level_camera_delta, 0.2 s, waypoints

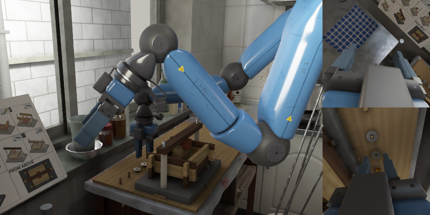R -61 439 1019, -1 100 0, -88 0 48, 34. L -148 190 569, -64 76 -7, -11 0 99, 94. Base. Camera 496, 0 24 97, 100 -1 0

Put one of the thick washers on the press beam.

R500500500 L500500500 B500500500
